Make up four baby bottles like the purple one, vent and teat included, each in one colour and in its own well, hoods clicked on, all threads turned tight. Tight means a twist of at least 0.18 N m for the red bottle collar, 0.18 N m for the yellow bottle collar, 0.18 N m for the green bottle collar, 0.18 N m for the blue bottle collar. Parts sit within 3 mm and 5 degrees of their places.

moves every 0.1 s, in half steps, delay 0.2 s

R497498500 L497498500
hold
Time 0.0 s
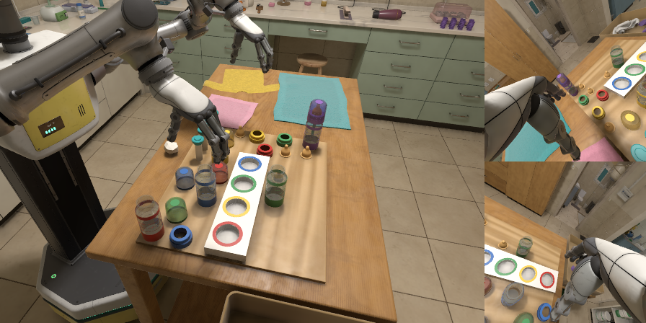C540 R479593378500600500589500455104t509490633i525612635m507613635r489613631e397559328 L508596490500600500411500545104t509510633i525388635m507387635r489387631e452589573

Lr499511501
Lr499545493
R496498498 Li501500500r500564468
Lr501555443
Lr502527449
hold
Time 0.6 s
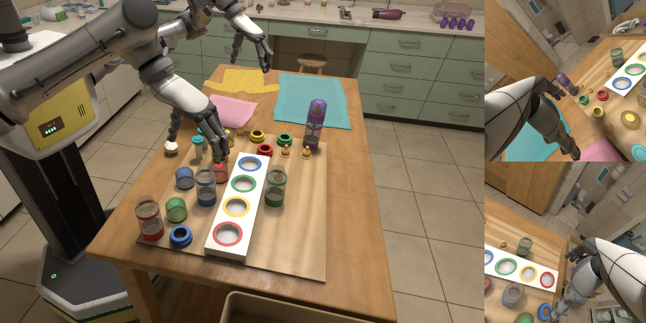C540 R479593378500600500589500455104t509490633i525612635m507613635r489613631e397559328 L508596490500600500411500545104t509510633i526388635m507387635r488451601e452589573

hold
Lr500499497
R497500500
R497502505504500499500
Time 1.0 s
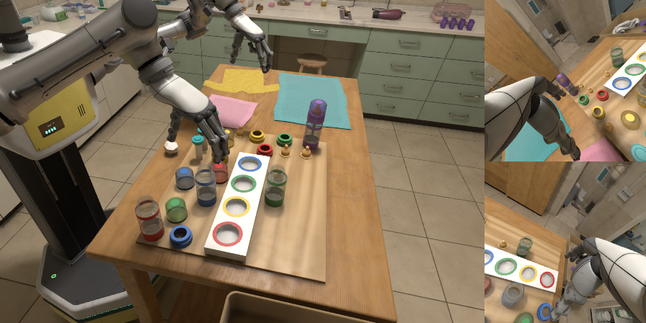C540 R479593378500600500589500455104t509490633i525612635m507613635r489613631e397559328 L508596490500600500411500545104t509510633i526388635m507387635r489457573e452589573

R495504515511500501500
R492506525520502501500
R493508535527502503500e506518498
R491510545535502504500e505520496
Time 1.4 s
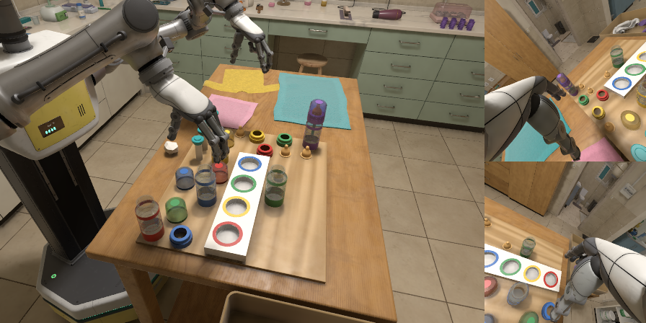C540 R479594382500600508589504455104t509490633i525612635m507613635r489613631e397561327 L508596490500600500411500545104t509510633i526388635m507387635r489456572e452589573

R489508554542504506500e507528496
R487504561550506509500e505532493
R485496568557510511500e505534493
R483486572566514515500e506544492
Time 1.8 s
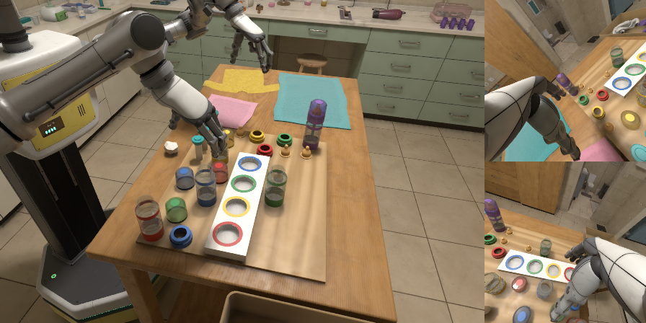C540 R477596395495593537587522456104t509490633i525612635m507613635r489613631e398566326 L508596490500600500411500545104t509510633i526388635m507387635r489456572e452589573

R482472574574516518500e506550492
R483458570582518525500e506558492
R487442561588522532500e502560490
R492426549592524540500e499560490
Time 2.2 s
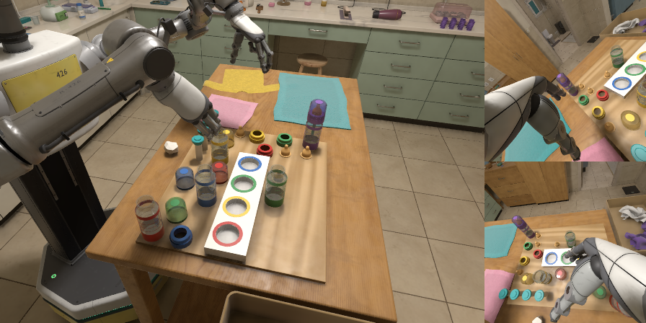C540 R474589412491561579577554467104t509490633i525612635m507613635r489613631e399575324 L508596490500600500411500545104t509510633i526388635m507387635r489456572e452589573

R496414532597528548500e497562490
R499410511597530561500e494564490
R498416494595530577500e487554485
R494434484588528588500e479544481
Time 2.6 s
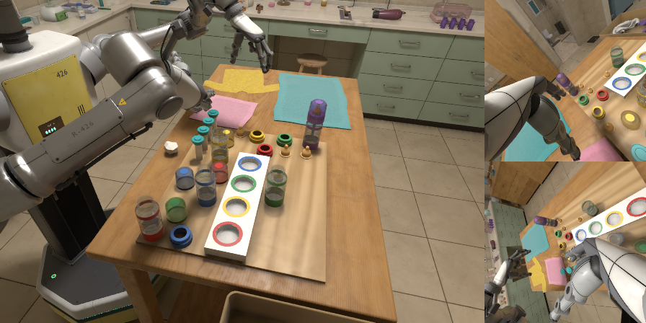C540 R474569421501495600547588504104t509490633i525612635m507613635r489613631e398587322 L508596490500600500411500545104t509510633i526388635m507387635r489456572e452589573

R493456482579524598500e475530480
R491476487570518606500e476518481
R495494491565514613500e477510483
R500512497562512618500e483508486
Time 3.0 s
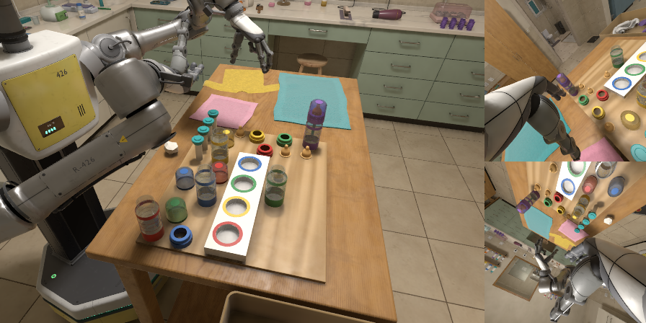C540 R475557417540455580487584553104t509490633i525612635m507613635r489613631e393592318 L508596490500600500411500545104t509510633i526388635m507387635r489456572e452589573

R504526499562510624500e484506487
R511530501563512628500
R533524498566522626500
R560502496558536598500e511486506
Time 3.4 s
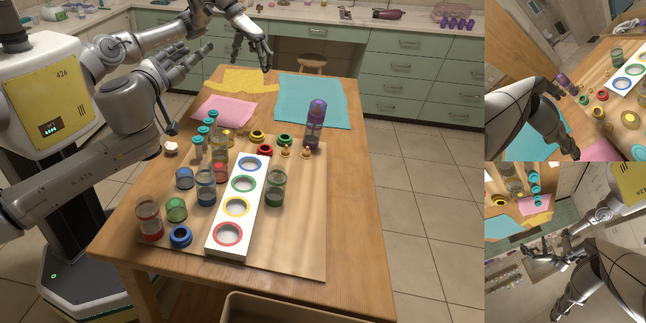C540 R480564416583487555445503584104t509490633i525612635m506613635r489613631e389592315 L508596490500600500411500545104t509510633i526388635m507387635r489456572e452589573

R577480489539548561500e525478513
R581472483521554537500e534478524
R574478476512556529500e536482527
R560494475503554531500e538482528
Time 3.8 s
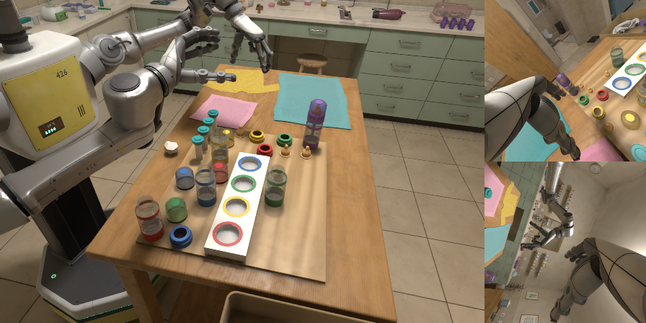C540 R497562412596516523485461591104t509490633i525612635m506613635r489613631e393588318 L508596491500600500411500545104t509510633i526388635m507387635r489456572e452589573

R543508473497550534500e535480528
R524524476492546536500e533474532
R510534478486544539500e533476532
R496538477483542541500e533472535
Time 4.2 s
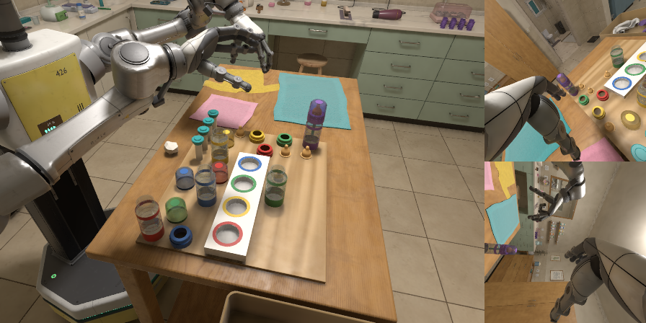C540 R506566406592538493522463590104t509490633i525612635m506613635r489613631e400583324 L508596490500600500411500545104t509510633i526388635m507387635r489456572e452589573

R478542477487540546500e528474529
R463544469499544551500e522476526
R455538457520554551500e513476518
R454532450536564545500e504484507 L496498498
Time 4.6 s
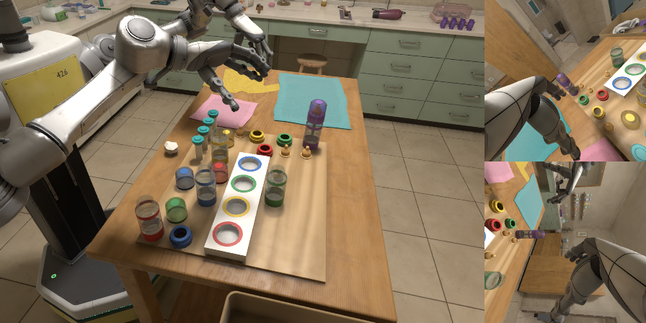C540 R502577400567565465558483580104t509490633i525612635m506613635r489613631e405577330 L508596491500600500411500545104t509510633i526388635m507387635r489456572e452588573

R458520451543566534500e498486501
R465512459543564526500e496488498
R469508464540560519500e496490498
R471504467536558514500e496492498
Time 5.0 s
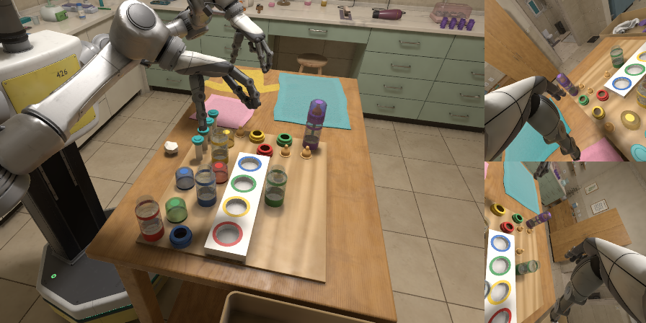C540 R492584390529590467591485539104t509490633i525612635m506613635r489613631e405574330 L508596490500600500411500545104t509510633i526388635m507387635r489456572e452588573

R471502469532554512500e496492498
R474500472528550511500
R477500473523546509500
R479500476521542509500
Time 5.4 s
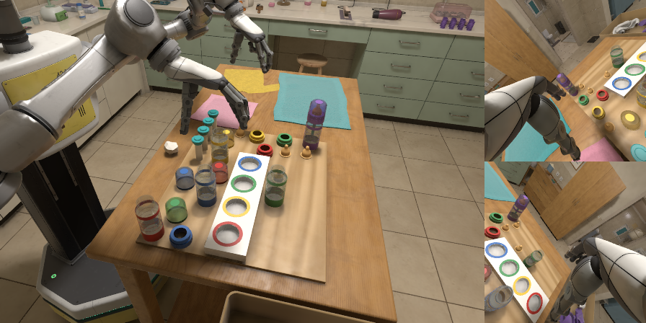C540 R486586384510598483599490497104t509490633i525612635m506613635r489613631e403573329 L508596490500600500411500545104t509510633i526388635m507387635r489456572e452589573

R480500480518536506500
R483498483514532504500e499496498
R484498485511528504500e496490498
R487498488508522503500e497492500
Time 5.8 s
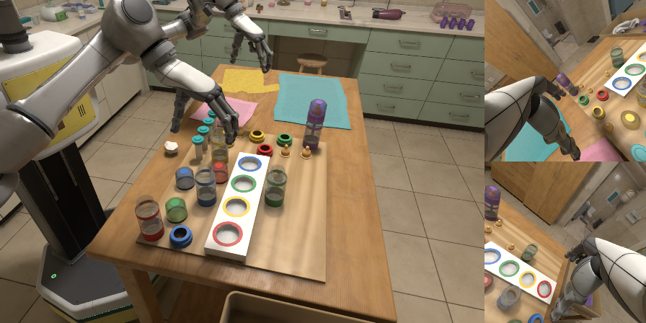C540 R482586380502600495595496468104t509490633i525612635m506613635r489613631e403573328 L508596490500600500411500545104t509510633i526388635m507387635r489456572e452588573

R489498491504516502500e501500502
R492498494503510500500
R495498497503506500500
hold
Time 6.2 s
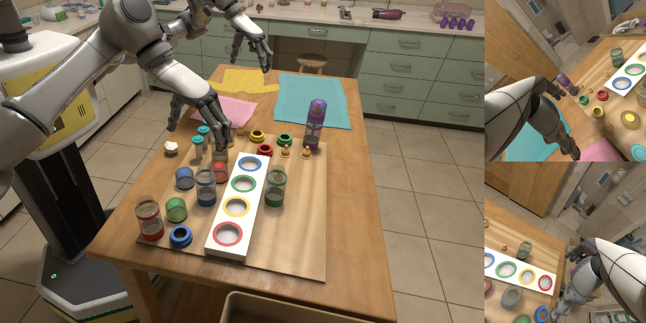C540 R480586379500600500590499456104t509490633i525612635m506613635r489613631e402572328 L508596490500600500411500545104t509510633i526388635m507387635r489456572e452588573

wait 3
R496498498
R493498498
hold
hold
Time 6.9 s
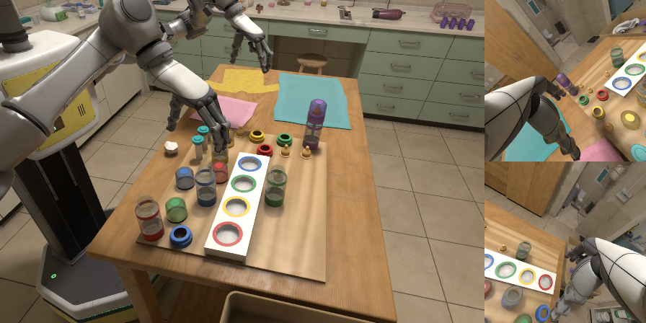C540 R480586378500600500589500455104t509490633i525612635m506613635r489613631e402572328 L508596490500600500411500545104t509510633i526388635m507387635r489456572e452588573

hold
B500498501
B501491503
B503478508
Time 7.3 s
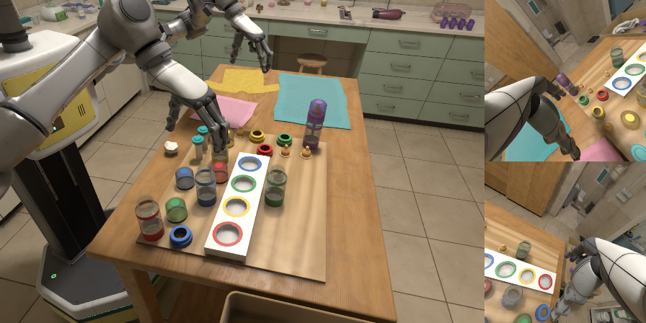C540 R479586378500600500589500455104t509490633i525612635m506613635r489613631e402572328 L508596490500600500410500545104t509510633i526388635m507387635r489456572e452588573

R493498492500500500500 B504463512
B506451516
R494498490 B507444519
B507440521
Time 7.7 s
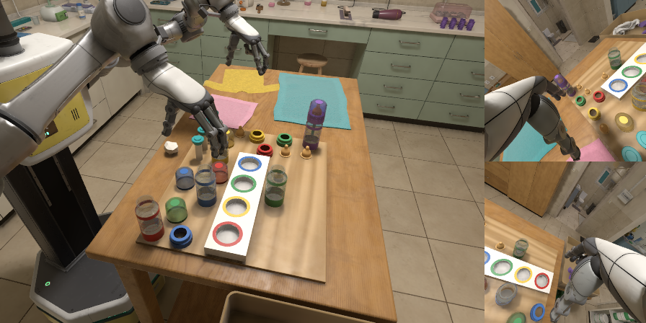C540 R477586370500600500591500458104t509490633i525612635m506613635r489613631e401572316 L502596483500600500409500542104t509510633i526388635m507387635r489456572e444588562

B507439521
B507443520
B507449517
B505459513
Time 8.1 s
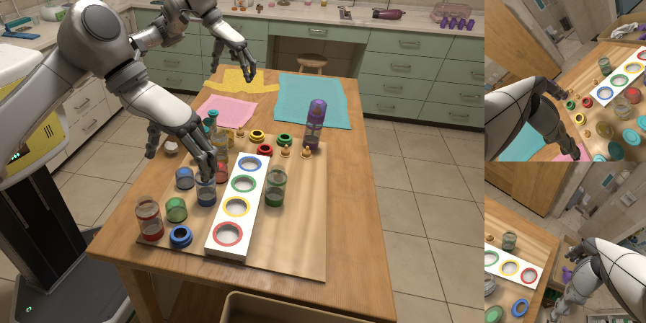C540 R474586353500600500593500464104t509490633i525612635m506613635r489613631e402572296 L491596468500600500407500536104t509510633i526388635m507387635r489456572e429588545

B503472510
B501486505
hold
hold
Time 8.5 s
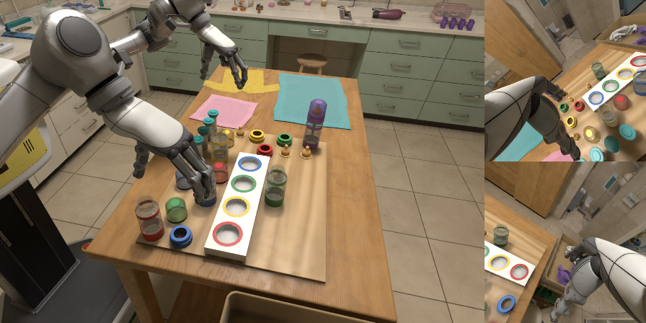C540 R473586344500600500594500467104t509490633i525612635m506613635r489613631e402572286 L487595459500600500406500533104t509510633i526388635m507387635r489456572e421588535

hold
hold
hold
hold
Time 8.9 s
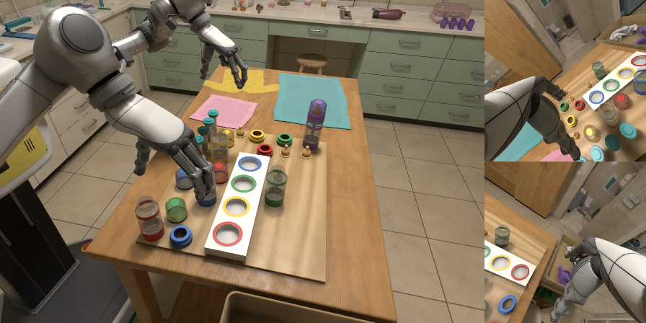C540 R473586346500600500594500467104t509490633i525612635m507613635r489613631e402572286 L487596461500600500406500533104t509510633i526388635m507387635r489456572e422588535

hold
hold
R493504495492488497500t500502501i500498501m500498500r500498500e489490491 L497514487500512500500t501496501i500503501m500502500
R490512488482476492500t501506501i500494501m500494500r500494500e473480475 L495528473500524500500t501492501i500507501m500506500
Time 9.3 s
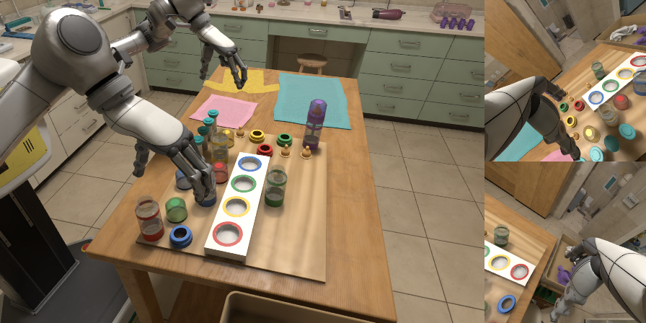C540 R473586345500600500594500467104t509490633i525612635m506613635r489613631e402572286 L487596460500600500406500533104t509510633i526388635m507387635r489456572e422588535

R486514483478470490500t501509501i500491501m500491500r500491500 L494540463500532500500t502490500i500510500m500509500
R485514486481470490500t502510500i500492499m500489500r500489500 L496546459500536500500t502489500i500510500m500511500
R487516488479472491500t501508500i500497498m500495500r500495500 L498552457500538500500t501495500i500508499m500511500
R488516486479472491500t500502499m500495500r500495500 L498552457499538498500t500486501i499506501m500509500r500500499
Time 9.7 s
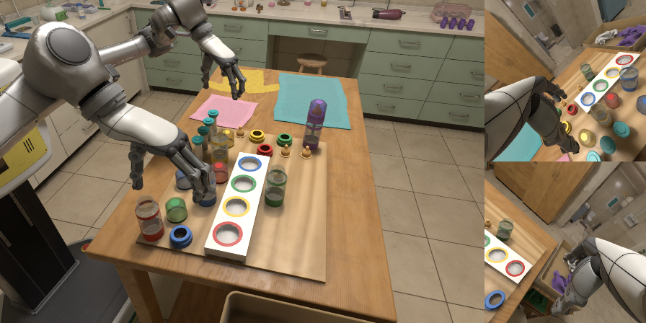C540 R471589342508599486599490487087t510499634i525601638m506604635r489604631e397570280 L487604453500600500415499553086t510499634i526398636m506396635r489456572e424595533

R488516486479470491500t500502500i500502499m500497500r500497500 L496550459499538498500t500499500i500499500m500501500r500501500
R487514485481470490500i500498500 L493550458500538500500t500499500i500501500m500501500
R485514486481472490500t500508500i500495500 L495546460500536500500t500487499i500509500m500509499r500500499
R487516485479472491500t500501500i500499500 L497538466499530498500t500501500i500499500m500501500r501500500
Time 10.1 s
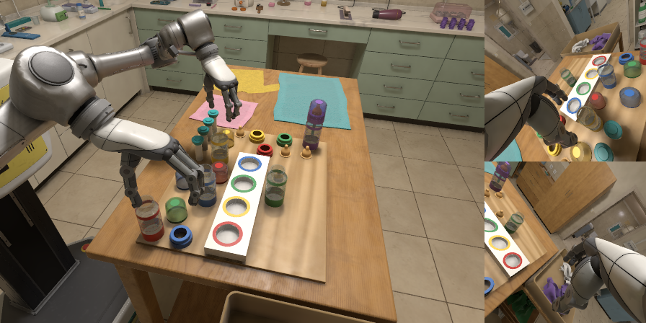C540 R470592339519595474598483510081t511503634i525601636m506599635r489599631e392573275 L486616444500600500433500575075t511493634i525401636m506403635r489457571e428604530

R487516485479470491500t500503500i500499500m500498500 L497522481499518498500i500499499
R485516486478470490500t500497500i500501500m500499500 Li500496499r500500501
R485514486478472490500 L496498498
R487516485479472491500m500501500
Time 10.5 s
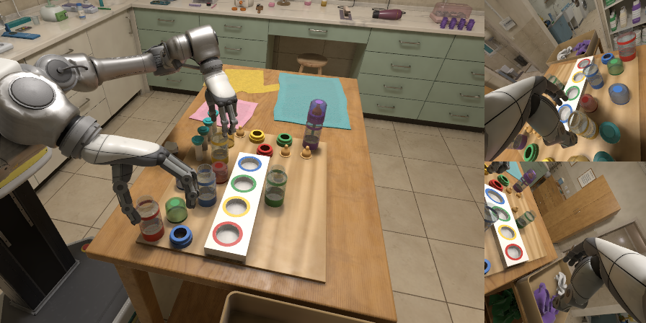C540 R468596336532588465592480534076t511506634i525598636m506598635r489599631e386576269 L486621440500600500445500584073t511493634i525403635m506404635r490457571e429609528

R488516484479472491500
R487516485481470490500
R486516483481470490500e457514471
R486516483479472491500e458510473
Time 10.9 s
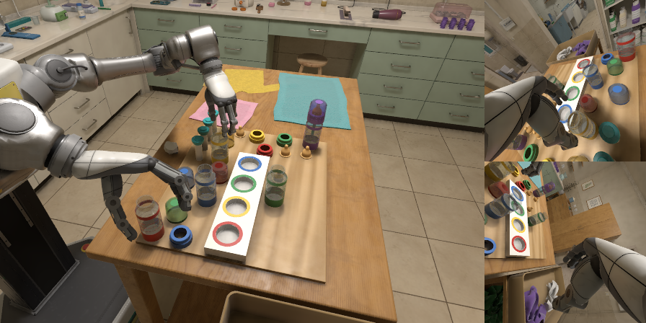C540 R466600333548578460579482559078t511504634i525598636m506598635r489599631e379580264 L486621440500600500445500583075t511494634i525403635m506404635r489457572e429609527

R487518482479472491500e459512477
R488518484479470491500e458512478
R487516482479470491500
R486516483479472491500
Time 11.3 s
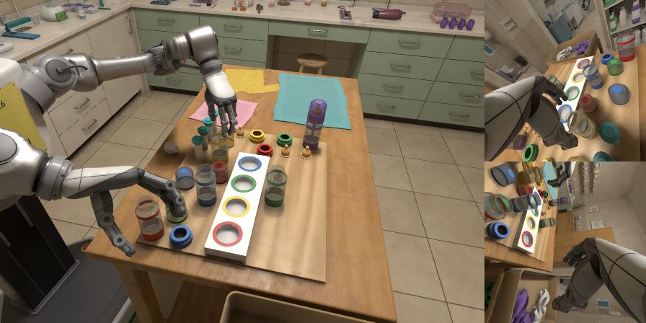C540 R465603330560569460565487575078t511504634i525598636m506598635r489599631e370582258 L486621440500600500445500583075t511494634i525403635m506404635r489457572e429609527

R486516483481472490500
R488518484481470490500
R489516481479470491500
R489516481479472491500
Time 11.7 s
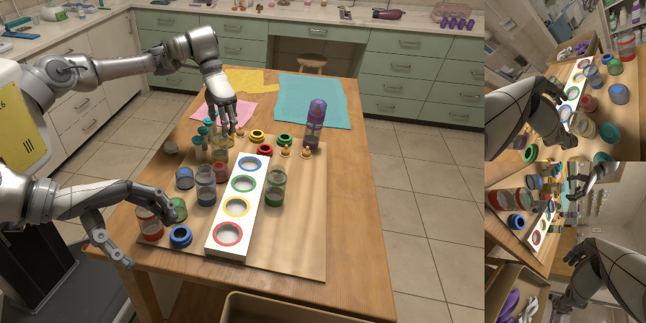C540 R463606326573558465546496588078t511504634i525598636m506598635r489599631e360583254 L486621440500600500445500583075t511494634i525403635m506404635r489457572e429609527

R487516482479472491500
R488518484479472491500
R490516482481472490500
R490514482482474492500
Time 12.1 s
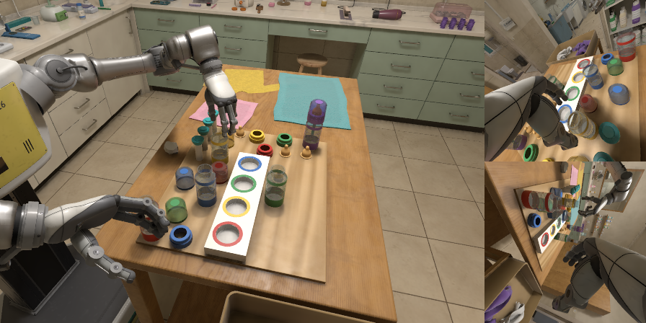C540 R461609323583548473527508596078t511504634i525598636m506598635r489599631e351582252 L486621440500600500445500583075t511494634i525403635m506404635r489457572e429609527

R492508488488484495500
hold
hold
hold
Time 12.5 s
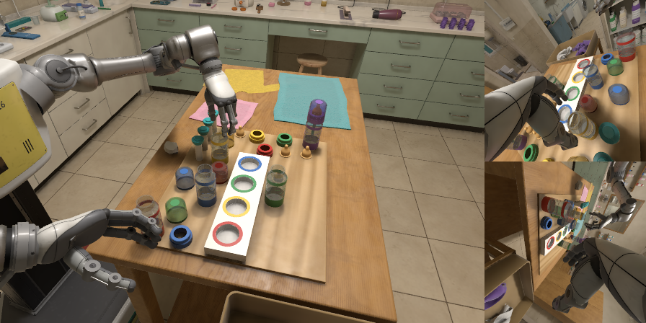C540 R460611321588542480515516598078t511504634i525598636m506598635r489599631e346580251 L486621440500600500445500583075t511494634i525403635m506404635r489457572e429609527

hold
hold
R497500503 L496496501
L496496501
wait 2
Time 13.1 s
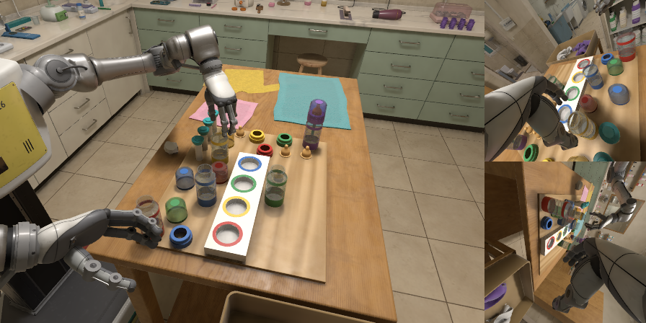C540 R460611321588542479515516598078t511504634i525598636m506598635r489599631e346580251 L486621440500600500445500583075t511494634i525403635m506404635r489457572e429609527

L497518500t500499499i500505500m500503500
L499540498t501497499i500506500m500505500
L499548498t501497500i500506500
L498544501t501495500i500506500m500505500
